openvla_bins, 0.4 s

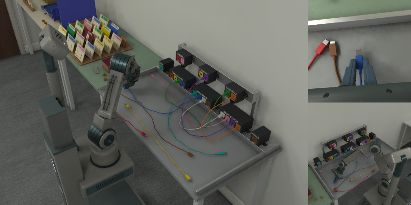R -178 -103 2162, -25 43 87, 84 -34 41, 13. Base. Camera 1279, -2 -79 -62

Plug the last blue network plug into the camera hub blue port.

151 100 95 129 167 157 1 128 128 128
